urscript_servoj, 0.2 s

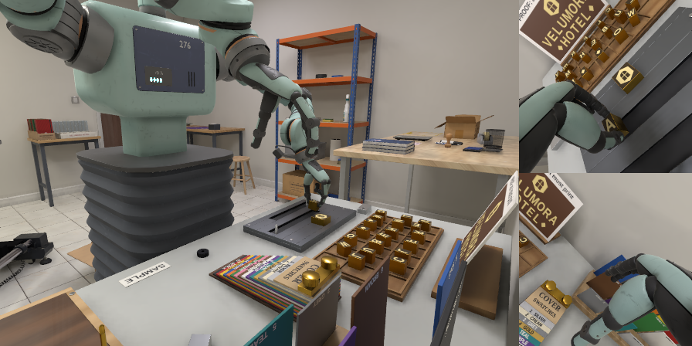R joints 100 52 -97 118 -147 82 -104, 467 -86 250, 0 0 -100, 100 0 0, 81, tips 13 -10 103, 18 89 104, 3 90 105. L joints 18 70 -55 130 39 -75 95, 323 265 46, -12 -1 -99, -99 0 12, 11, tips 13 -23 104, 14 -56 105, 6 -38 53. Torso joints 321. Base. Camera 713 -421 303, -64 74 -22, 76 65 0
servoj([1.7505, 0.9003, -1.6867, 2.0664, -2.5685, 1.4247, -1.8201]) # right
rq_move(0) # right
set_thumb([0.013, -0.010, 0.103]) # right
set_index([0.018, 0.089, 0.104]) # right
set_middle([0.003, 0.090, 0.105]) # right
servoj([0.3120, 1.2240, -0.9610, 2.2737, 0.6817, -1.3008, 1.6578]) # left
rq_move(220) # left
set_thumb([0.013, -0.023, 0.104]) # left
set_index([0.014, -0.056, 0.105]) # left
set_middle([0.006, -0.038, 0.053]) # left
set_torso([0.321])
set_base([0.000, 0.000, 0.0000])

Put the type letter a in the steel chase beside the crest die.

servoj([0.3290, 1.2126, -0.9909, 2.2627, 0.6685, -1.3293, 1.6891]) # left
rq_move(255) # left
set_thumb([0.014, -0.036, 0.100]) # left
set_index([0.015, -0.043, 0.101]) # left
set_middle([0.006, -0.037, 0.054]) # left
